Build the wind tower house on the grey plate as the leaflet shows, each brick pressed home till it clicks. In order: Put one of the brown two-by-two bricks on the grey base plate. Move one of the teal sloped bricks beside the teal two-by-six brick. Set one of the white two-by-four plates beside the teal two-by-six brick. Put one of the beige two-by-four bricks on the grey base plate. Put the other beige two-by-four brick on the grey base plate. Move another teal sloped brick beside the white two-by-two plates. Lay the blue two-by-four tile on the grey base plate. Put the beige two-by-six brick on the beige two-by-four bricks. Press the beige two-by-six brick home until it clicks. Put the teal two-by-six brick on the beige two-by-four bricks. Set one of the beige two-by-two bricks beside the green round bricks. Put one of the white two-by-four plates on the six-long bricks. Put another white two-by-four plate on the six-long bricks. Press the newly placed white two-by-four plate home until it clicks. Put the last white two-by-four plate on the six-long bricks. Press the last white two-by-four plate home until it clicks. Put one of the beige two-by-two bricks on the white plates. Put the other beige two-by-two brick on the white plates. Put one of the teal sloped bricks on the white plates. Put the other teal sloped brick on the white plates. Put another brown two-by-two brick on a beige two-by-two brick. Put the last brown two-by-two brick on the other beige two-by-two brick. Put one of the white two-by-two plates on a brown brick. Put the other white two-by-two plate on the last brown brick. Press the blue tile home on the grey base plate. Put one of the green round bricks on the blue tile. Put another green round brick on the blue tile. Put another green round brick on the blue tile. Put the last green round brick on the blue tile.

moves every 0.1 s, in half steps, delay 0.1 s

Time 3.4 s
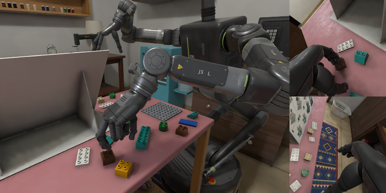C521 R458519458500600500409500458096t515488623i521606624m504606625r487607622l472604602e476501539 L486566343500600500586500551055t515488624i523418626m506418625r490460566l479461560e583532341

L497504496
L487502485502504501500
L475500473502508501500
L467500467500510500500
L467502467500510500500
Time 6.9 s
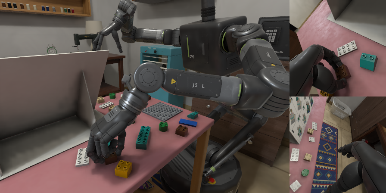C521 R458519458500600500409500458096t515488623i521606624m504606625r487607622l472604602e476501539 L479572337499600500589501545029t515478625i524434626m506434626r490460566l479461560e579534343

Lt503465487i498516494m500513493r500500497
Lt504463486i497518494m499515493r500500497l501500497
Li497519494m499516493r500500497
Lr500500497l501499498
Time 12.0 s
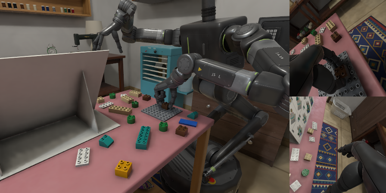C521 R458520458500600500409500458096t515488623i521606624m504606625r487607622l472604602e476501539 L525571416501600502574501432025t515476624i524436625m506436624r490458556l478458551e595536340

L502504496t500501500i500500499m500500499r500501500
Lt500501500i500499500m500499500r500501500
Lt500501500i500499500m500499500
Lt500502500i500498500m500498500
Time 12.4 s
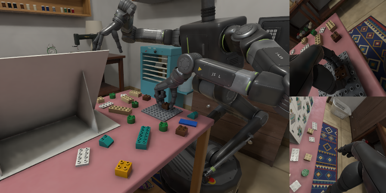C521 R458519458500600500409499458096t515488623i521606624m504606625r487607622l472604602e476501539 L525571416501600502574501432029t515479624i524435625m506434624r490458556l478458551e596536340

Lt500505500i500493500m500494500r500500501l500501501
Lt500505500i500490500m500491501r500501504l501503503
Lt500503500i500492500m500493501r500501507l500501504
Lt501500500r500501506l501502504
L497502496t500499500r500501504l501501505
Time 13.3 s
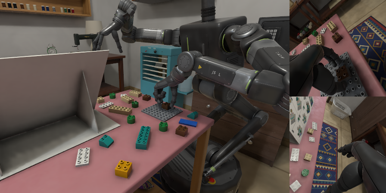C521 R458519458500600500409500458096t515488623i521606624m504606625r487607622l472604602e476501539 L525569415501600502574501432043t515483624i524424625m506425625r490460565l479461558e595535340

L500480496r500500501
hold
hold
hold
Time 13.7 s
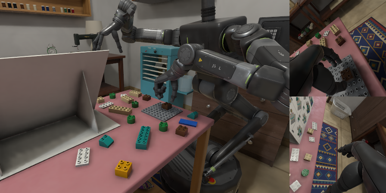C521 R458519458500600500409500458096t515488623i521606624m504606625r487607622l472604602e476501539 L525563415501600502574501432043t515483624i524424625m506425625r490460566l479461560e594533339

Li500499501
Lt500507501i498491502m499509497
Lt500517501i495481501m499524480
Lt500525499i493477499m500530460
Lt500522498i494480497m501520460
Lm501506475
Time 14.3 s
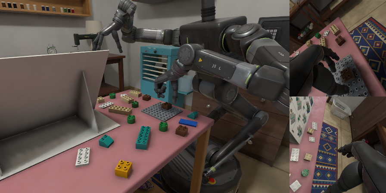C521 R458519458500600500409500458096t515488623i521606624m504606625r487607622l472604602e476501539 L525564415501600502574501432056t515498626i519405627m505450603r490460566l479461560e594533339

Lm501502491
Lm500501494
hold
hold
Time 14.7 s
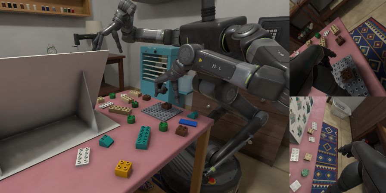C521 R458519458500600500409500458096t515488623i521606624m504606625r487607622l472604602e476501539 L525564415501600502574501432070t515511623i516396624m506457578r490460566l479461560e594533339

hold
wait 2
L493486490500494500500
L482470476501482503500t500493501i499503501
L463474452504460506500t500488501i499508501
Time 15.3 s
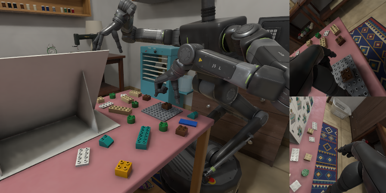C521 R458519458500600500409500458096t515488623i521606624m504606625r487607622l472604602e476501539 L525563415501600502574501433070t515512623i516396624m506457575r490460566l479461560e594533339

L445492433507442510500t500485501i499512501
L436504419510432511500t500487500i500512500e514496498
L433506416512428512500t500488500i500511500
L432506415512426512500t500487500i500511500
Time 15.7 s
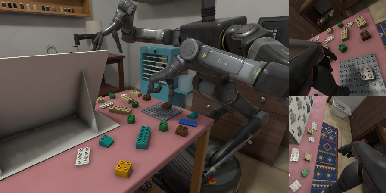C521 R458519458500600500409500458096t515488623i521606624m504606625r487607622l472604602e476501539 L515559403494600505593508464048t515496624i515408625m506457575r490460566l479461560e597531338

L432506415515426511500t500493500i500512500
L432506415517428510500t500496500i500504500
L432506415518428508500t500502500i500501500
L429508416520428509500t501492499i501508499m500499499r500500499l500499499
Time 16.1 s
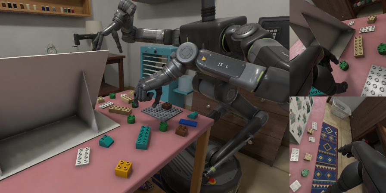C521 R458519458500600500409500458096t515488623i521606624m504606625r487607622l472604602e476501539 L501559387483598510598516515031t515485624i515421626m506457574r490460566l479461560e597534339

L431508417523428508500t500499500i500503500m500499500r500499500l500499500
L432508415525428507500t501494499i501507499
L432508415526428506500t500502500i500498500r500500501e432520523
L431508417527432504500
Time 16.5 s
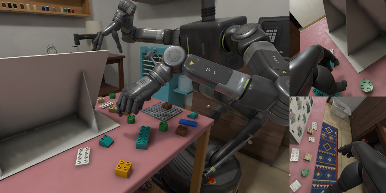C521 R458519458500600500409500458096t515488623i521606624m504606625r487607622l472604602e476501539 L487560370471595514577514562026t515482624i515425625m506456574r490459566l478460559e589541343

L438512425527438504500
L453528445521454503500
L471538467513472501500
L487530485504488500500
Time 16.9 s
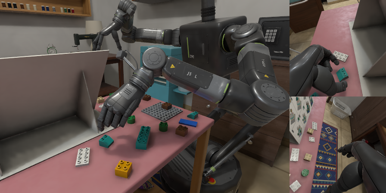C521 R458519458500600500409500458096t515488623i521606624m504606625r487607622l472604602e476501539 L476561357463591517547503588028t515483624i515424625m506456574r490460566l478460559e577544348

L496514494
L499506497
hold
hold
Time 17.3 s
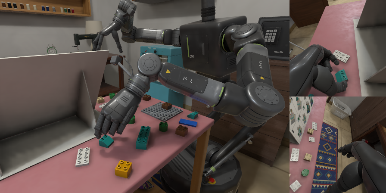C521 R458519458500600500409499458096t515488623i521606624m504606625r487607622l472604602e476501539 L473565354461591517539500592028t515483624i515424625m506456574r490460566l478460559e576546349

L497524496
L498540495
L500548496
L499536497499500502500
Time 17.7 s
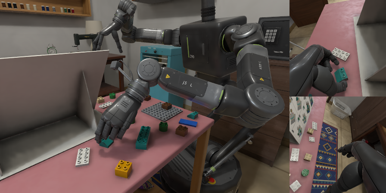C521 R458519458500600500409500458096t515488623i521606624m504606625r487607622l472604602e476501539 L473570354462591517540500592028t515483624i515424625m506456574r490460566l478460559e577547350

L498524499
hold
hold
Lt500497500i500502500
Lt500495500i500504500
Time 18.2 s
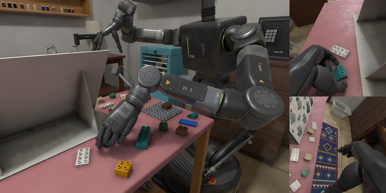C521 R458519458500600500409500458096t515488623i521606624m504606625r487607622l472604602e476501539 L473573354461591516539501592028t515483624i515424625m506456574r490460566l478460559e578549351

L499504497
Lt500496500i500504500
Lt500497500i500504500
Lt500497500
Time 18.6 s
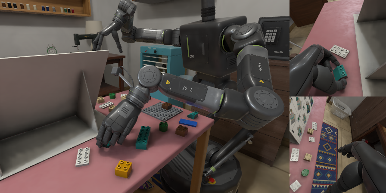C521 R458519458500600500409500458096t515488623i521606624m504606625r487607622l472604602e476501539 L473573354461591516539501592021t515478624i515428625m506456574r490460566l478460559e578549351

Lt500497500i500504500
Lt500497500
Lt500497500i500504500
Li500503499r500500499
Lt500489497i501511497m500500497r500500497l501500498
Lt501481495i502518495
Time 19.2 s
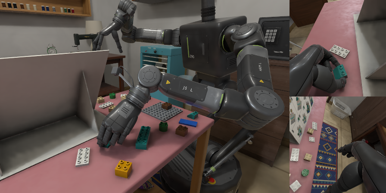C521 R458519458500600500409500458096t515488623i521606624m504606625r487607622l472604602e476501539 L473573354461591516539501592017t515475624i516431625m506456574r490460566l478460559e578549351

Lt502480494i503519494m500500497r500500497l501500497
Lt502480494i503520494m500500497r500500497
Lm500500497r500500497l500500498
Lm500500497r500500497l500500498
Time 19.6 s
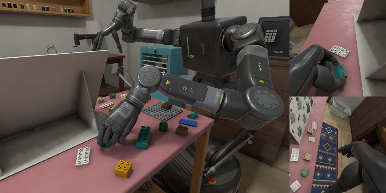C521 R458519458500600500409500458096t515488623i521606624m504606625r487607622l472604602e476501539 L473573354461591516539501592014t515474624i516433625m506456571r490460562l479460556e578549351

Lm500500497r500500497l500500498
hold
L500494500m500500497r500499497l500499498
L505478504501506498500e496482489
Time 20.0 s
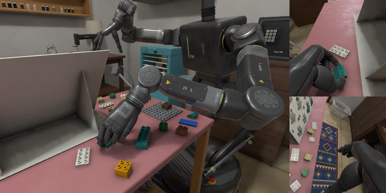C521 R458519458500600500409500458096t515488623i521606624m504606625r487607622l472604602e476501539 L473573354461591516539500592014t515474624i516433625m506456567r490460559l479460554e578549351

L515466516501518498500m500500497l500499498
L533466533499538497500
L544472547500550500500m500499498r500499499l500499499
L549478551502556501500
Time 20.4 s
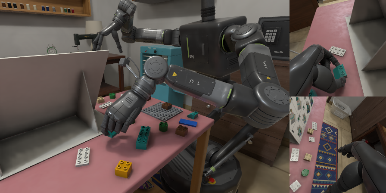C521 R458519458500600500409500458096t515488623i521606624m504606625r487607622l472604602e476501539 L478566359465591522555501584014t515474624i516433625m506456563r490459557l478459552e581545347

L540496543502548501500
R497504496 L527518528502532501500t503480494r499498499
L513530515503516499500
hold
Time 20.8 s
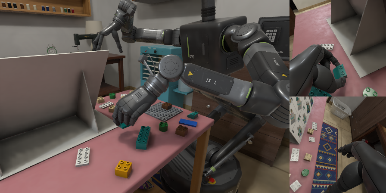C521 R459519458500600500409499458096t515488623i521606624m504606625r487607622l472604602e476501539 L485565367472591531575501566015t515473624i516433625m506455563r490458556l478458551e591543344

hold
hold
L499522497500502500500
L499538497
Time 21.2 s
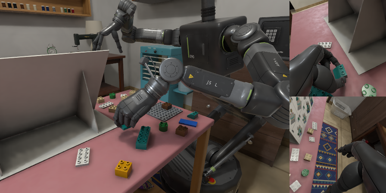C521 R458519458500600500409500458096t515488623i521606624m504606625r487607622l472604602e476501539 L486567368473591532577500564015t516474624i516433625m506455563r490457556l478458551e592543344

L499540497
L497528496t501485496i501515496
L497516496t500495499i500505499
L499510497t500501500i500499500
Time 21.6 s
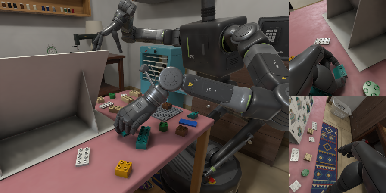C521 R458519458500600500409500458096t515488623i521606624m504606625r487607622l472604602e476501539 L486573368473591532577500564015t516474624i515433625m506455563r490457556l478458551e593545345

Lt500501500i501499500
Lt500502500i501498500
Lt500502500i500498500
Lt500506500i500495500m500501502r500501501l500501501
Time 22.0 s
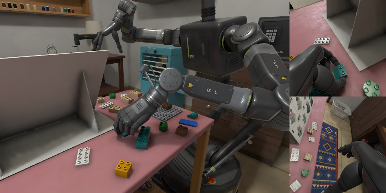C521 R458519458500600500409500458096t515488623i521606624m504606625r487607622l472604602e476501539 L486574368473591532577500564018t516476624i516430625m506455563r490457556l478458551e593545345

Lt500507500i500494500m500501505r500501502l500500503
Li499495500m500500506r500502506l500501504
Lm500500506r500501504
Lm500500506r500501507l501503504
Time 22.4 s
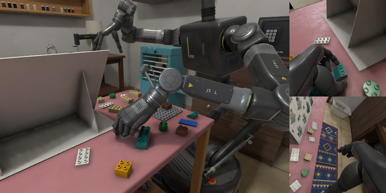C521 R458519458500600500409500458096t515488623i521606624m504606625r487607622l472604602e476501539 L486574368473591532577500564027t516482624i516424625m506456567r490458559l478459554e593545345

Lm500501505l501502503
L499500497l501501503
L499488497t499500500e494488495
L499474497m500500501r500500501e491482491
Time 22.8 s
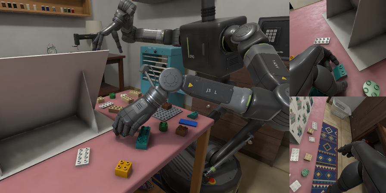C521 R458519458500600500409500458096t515488623i521606624m504606625r487607622l472604602e476501539 L486573368473591532577500564028t516483624i515423625m506457574r490459565l478461559e593545345

L499466497l500500501
L499468497
L497480496
L497494496
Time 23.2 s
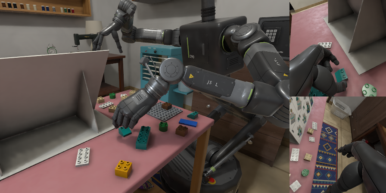C521 R458519458500600500409500458096t515488623i521606624m504606625r487607622l472604602e476501539 L486566368473591532577500564028t515483624i515423625m506457574r490459566l478461560e592542343

Ll501500500
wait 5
Lt500501501i500498501
Lt500507501i499491501
Lt500517502i500481501
Lt500524499i500477498
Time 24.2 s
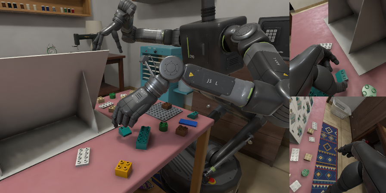C521 R458519458500600500409500458096t515488623i521606624m504606625r487607622l472604602e476501539 L486566368473591532577500564032t515485625i515420626m506457574r490459566l479461560e592542343

Lt501521497i501481497
hold
hold
hold
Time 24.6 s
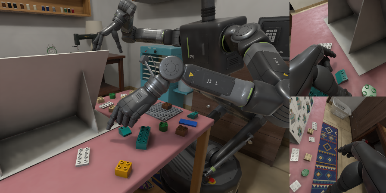C521 R458519458500600500409500458096t515488623i521606624m504606625r487607622l472604602e476501539 L486566368473591532577500564069t515510623i515395624m506457574r490459566l479461560e592542343

hold
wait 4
L493486490498502499500
L483474479493506497500t500492502i500503501
L458480454481518493500t500486502i500508502
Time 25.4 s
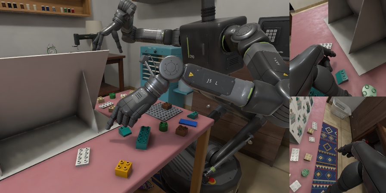C521 R458519458500600500409500458096t515488623i521606624m504606625r487607622l472604602e476501539 L486565368473591532577500563072t515512623i515394624m506457574r490459566l479461560e591542343

L436502430470528488500t500485500i500511502
L423512415466536484500t500488495i500512500
L420516412466538484500t500490489i500511494
L423520415468536483500t500489484i500510489
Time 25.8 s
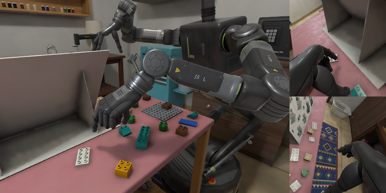C521 R458519458500600500409500458096t515488623i521606624m504606625r487607622l472604602e476501539 L475563355485597519587504549049t516495623i515406626m506457574r490459566l479461560e580538344

L430524423471532482500t500490487i500511483
L450534446479524488500t501488492i501511488
L472538469487514494500t501490497i501511493
L490532484t501495499i502510499
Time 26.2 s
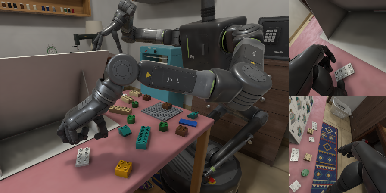C521 R458519458500600500409500458096t515488623i521606624m504606625r487607622l472604602e476501539 L462567340499600503596501527027t516482607i516422609m506457574r490459566l479461560e563532349

Lt500499500i501505500
Li501504500
Li500502500
Lt501497500
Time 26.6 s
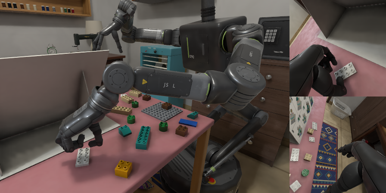C521 R458519458500600500409499458096t515488623i521606624m504606625r487607622l472604602e476501539 L461570339500600500597500525018t517477607i517431608m506457574r490459566l479461560e562533350

L497514496t500498499i500503499m500500499
L495528497501500498500t500498500i499500500m499500500
L495538497t500499500i500499500m499500500
L495536497m500500501
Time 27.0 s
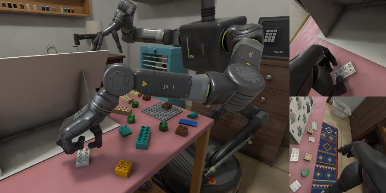C521 R458519458500600500409500458096t515488623i521606624m504606625r487607622l472604602e476501539 L461572339500600500597500525014t517475606i517434607m506457574r490459566l479461560e561534350

L497526496
L497514496
hold
hold
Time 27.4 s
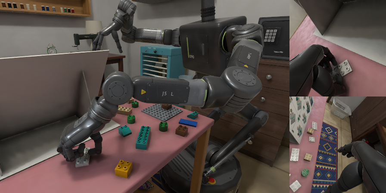C521 R458519458500600500409500458096t515488623i521606624m504606625r487607622l472604602e476501539 L461577339500600500597500525014t517474606i517432608m506457575r490459566l479461560e561536351

Lt500495500i500505500
hold
Li500505500
Li500505500
Lt500499500i500505500
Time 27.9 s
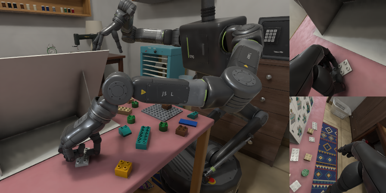C521 R458519458500600500409500458096t515488623i521606624m504606625r487607622l472604602e476501539 L461577339500600500597500525008t517469607i518436608m506457575r490459566l479461560e561536351

Lt500502499i500502499m500500499
Lt501497498i501504497m500500498r500500498l500500498
Lt501495497i501505496m500500497r500500497l501500497
Lm500500497
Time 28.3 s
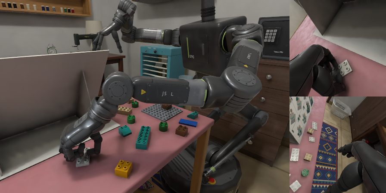C521 R458519458500600500409500458096t515488623i521606624m504606625r487607622l472604602e476501539 L461577339500600500597500525008t518470606i518438608m506457573r490459565l479461558e561536351

Lt500493497i501507497m500500497r500500497l501499497
Li501508497m500500497r500500497
Lm500500497l500500498
Lm500500497r500500497l500500498
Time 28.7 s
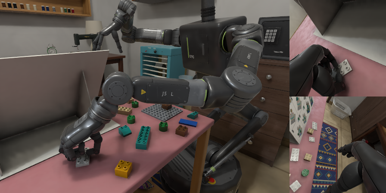C521 R458519458500600500409500458096t515488623i521606624m504606625r487607622l472604602e476501539 L461577339500600500597500525007t518469606i518438608m506457569r490460561l479460555e561536351

L499502497500502500500
L509486500500508500500m500500497r500499497l500499498e517484483
L524468505500518500500
L555464515500540500500m500500497r500499498l500499498
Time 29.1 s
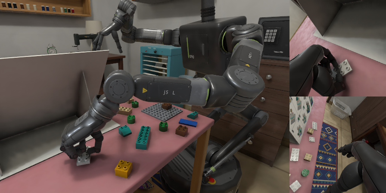C521 R458519458500600500409500458096t515488623i521606624m504606625r487607622l472604602e476501539 L462575339500600500598500521007t518469607i518438608m506457566r490459558l479460553e562535350

L584472524501562498500m500499498r500499498
L604482529503574499500t500492496i502509495l500499499
L607482530503578499500i502510495m500499499r500499499
L609484531503580499500t500491496r499499499
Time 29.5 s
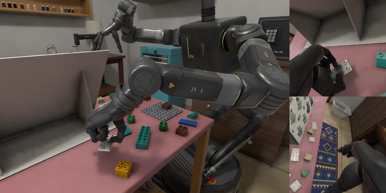C521 R459519458500600500409500458096t515488623i521606624m504606625r487607622l472604602e476501539 L477569343500600499599500487007t518469607i518438608m506456563r490458556l478459551e576533343

L609482531503580499500i502511495
L609484531501580498500
L607484530501580498500
L597500528504572497500
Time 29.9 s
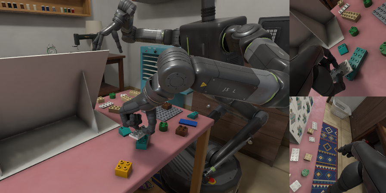C521 R458519458500600500409500458096t515488623i521606624m504606625r487607622l472604602e476501539 L502564351499600498573499431008t518469607i518438609m506455563r489457556l478458551e590532339

L582520523504560497500e538488494
L553540514504540497500
L527550504501522498500
L509540500
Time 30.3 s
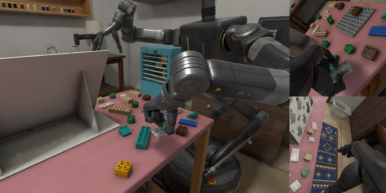C521 R458519458500600500409499458096t515488623i521606624m504606625r487607622l472604602e476501539 L516568355500600499544500410007t518469607i518438609m506455563r489457556l478458551e598530338

L501518498501502498500
hold
hold
L499522497
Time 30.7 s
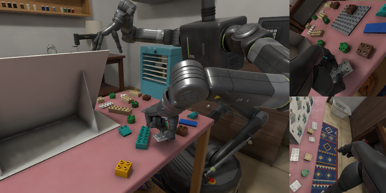C521 R458519458500600500409500458096t515488623i521606624m504606625r487607622l472604602e476501539 L517571356500600500542499409007t518469607i518438609m506455563r489457556l478458551e598532339

L497538496
L497540496
L497528496t500493497i502509496
L499516497t500498499i501503499
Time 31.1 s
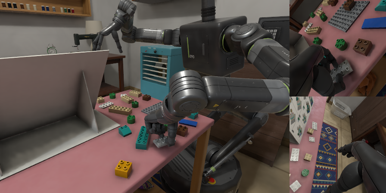C521 R458519458500600500409500458096t515488623i521606624m504606625r487607622l472604602e476501539 L517576356501600500542499409007t518469607i518438609m506455563r489457556l478458551e598533339

Lt500501500i500499500
Lt500502500
Lt500503500i500497500
Li499496501
